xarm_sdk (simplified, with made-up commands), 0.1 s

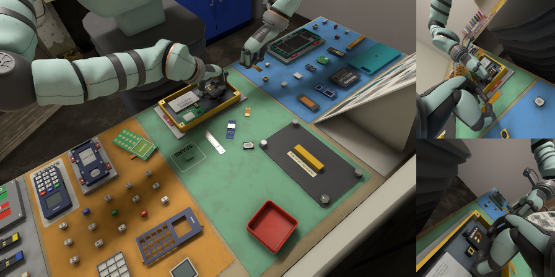R 326 41 16, 0 9 -100, 0 100 9, 25, tips 13 13 90, 13 66 91, 5 36 62. L 355 155 58, 0 0 -100, 0 100 0, 1, tips 15 -28 91, 16 -46 92, 5 -36 58. Base. Camera 771 -242 500, -53 28 -80, 57 82 -9
right.set_servo_cartesian([325.6, 41.1, 16.0, 174.8, -0.2, 179.9])
right.set_gripper_position(265)
right.move_thumb(13.0, 13.4, 90.4)
right.move_index(13.2, 65.9, 91.1)
right.move_middle(5.3, 36.4, 62.1)
left.set_servo_cartesian([355.5, 155.0, 58.5, 179.9, -0.1, 179.8])
left.set_gripper_position(7)
left.move_thumb(15.1, -27.9, 90.7)
left.move_index(15.5, -45.8, 92.1)
left.move_middle(5.5, -36.4, 58.3)
base.move(0.0, 0.0, 0.0)

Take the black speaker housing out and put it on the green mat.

right.set_servo_cartesian([325.4, 41.3, 13.1, 174.8, -0.2, 179.9])
right.set_gripper_position(268)
right.move_thumb(13.6, 13.2, 90.8)
right.move_index(13.7, 65.5, 91.0)
right.move_middle(5.3, 36.7, 61.8)
left.set_servo_cartesian([355.4, 155.1, 58.5, 179.9, -0.1, 179.8])
left.set_gripper_position(0)
left.move_thumb(16.1, -32.8, 88.2)
left.move_index(16.8, -41.0, 89.3)
left.move_middle(5.5, -36.4, 58.2)
